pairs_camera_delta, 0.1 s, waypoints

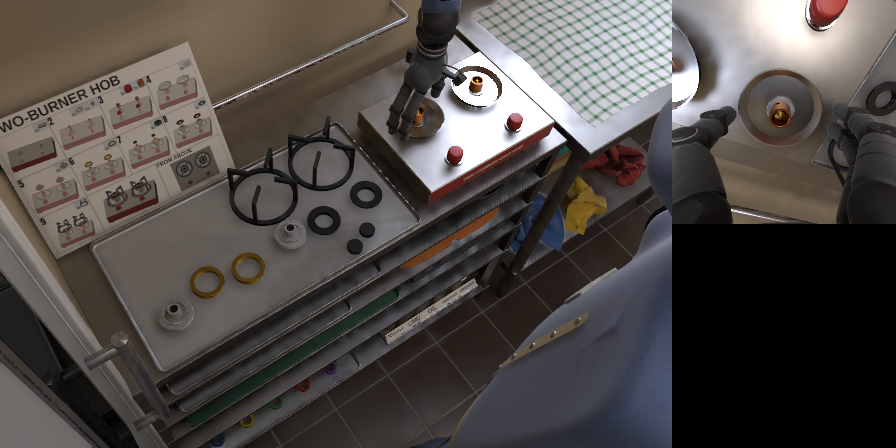R 182 -254 1493, -5 53 85, -61 66 -44, 127, tips 0 -76 177, 15 73 178, -15 73 179. Base. Camera 1229, 4 -53 -85

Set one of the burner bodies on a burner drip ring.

position x=-24 y=+7 z=-32 rotation rx=+0.0 ry=+0.1 rz=-0.1 grip=-17 thumb thumb_x=+0 thumb_y=+13 thumb_z=+0 index index_x=+0 index_y=-11 index_z=+0 middle middle_x=+0 middle_y=-10 middle_z=+0 | base forward=+0 left=+0 turn_left=+0.0
